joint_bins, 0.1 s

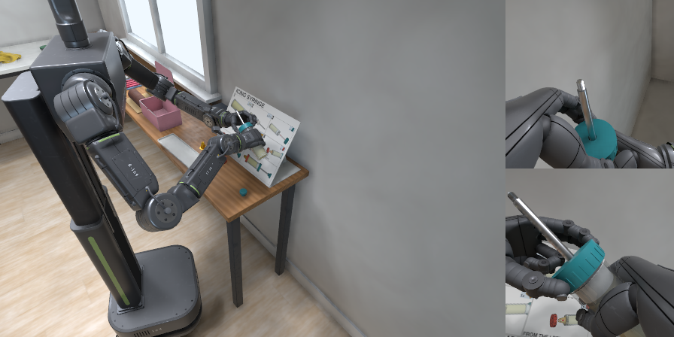R joints 22 35 -45 111 11 -35 62, 535 -43 1095, 33 56 -76, 90 7 44, 0, tips 13 30 102, 18 47 104, 4 35 98, -10 40 100, -23 54 91. L joints 31 34 -62 94 38 21 68, 508 -27 1150, 7 -99 -8, -87 -2 -50, 45, tips 13 -9 104, 20 -67 105, 5 -68 105, -8 -34 52, -18 -33 47. Torso joints 930. Base. Camera 283 -918 1725, 21 74 -64, 96 -27 0

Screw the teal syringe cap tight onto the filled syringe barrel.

128 128 128 128 128 128 128 0 128 128 128 128 128 128 128 128 128 128 128 128 128 128 128 151 123 109 105 103 159 135 98 128 128 128 128 128 128 128 128 128 128 128 128 128 128 128 128 128 128 128
